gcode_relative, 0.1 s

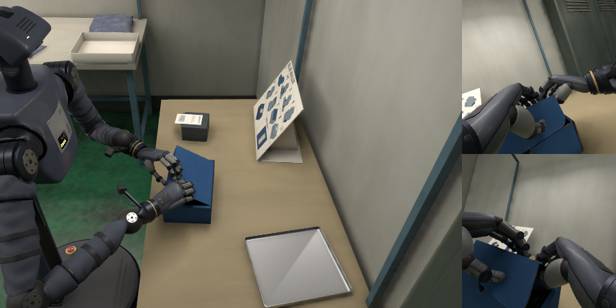R 484 -63 905, 45 70 -55, 70 11 71, 2, tips 6 40 122, 22 56 124, 5 59 125, -13 60 121, -28 55 109. L 427 -30 913, 45 -55 -70, -74 21 -64, 41, tips 11 -28 123, 21 -84 126, 4 -85 126, -13 -85 122, -27 -87 109. Base. Camera 531 -962 1780, 9 77 -63, 100 -8 4

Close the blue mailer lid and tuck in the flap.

T1 G91 G1 X3.2 Y0.3 Z2.9 A0.0 B0.8 C0.2 S0.0
T1 M100 (middle) 0.1 0.2 0.9
T2 G91 G1 X-1.0 Y0.6 Z5.5 A0.3 B1.1 C-0.9 S41.9
T2 M100 (thumb) 1.0 3.5 1.3
